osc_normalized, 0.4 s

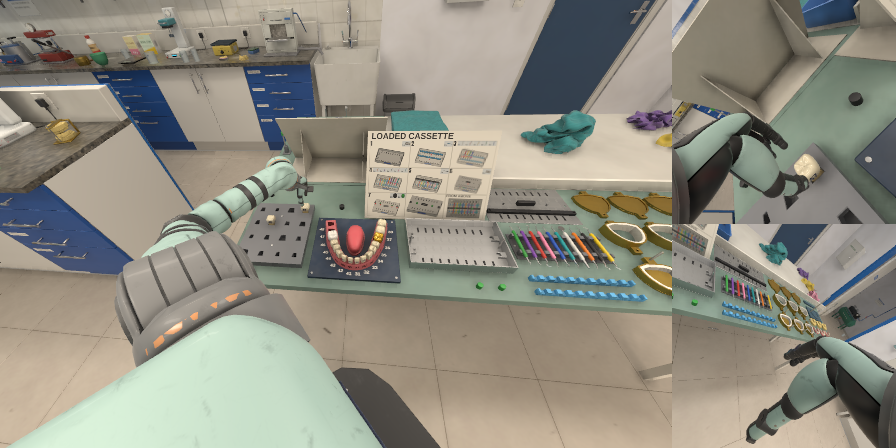R 439 -224 1041, 0 0 -100, 100 0 0, 81, tips 13 -10 103, 18 89 104, 3 90 105. L 368 663 867, 0 -1 -100, -73 -68 0, 26, tips 13 -12 104, 13 -66 105, 6 -36 62. Base. Head 52 45. Camera 78 66 1430, 39 55 -74, 78 -62 -5

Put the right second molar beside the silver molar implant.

[0.000, 0.000, 0.000, 0.000, 0.000, 0.000, -1.00, 0.000, 0.000, 0.000, 0.000, 0.000, 0.000, 0.000, 0.000, 0.000, 0.000, 0.022, -0.204, 0.007, 0.007, 0.049, 0.35, 0.000, 0.000, 0.000, 0.000, 0.000, 0.000, 0.000, 0.000, 0.000, 0.000, 0.000, 0.000, 0.000, 0.000]
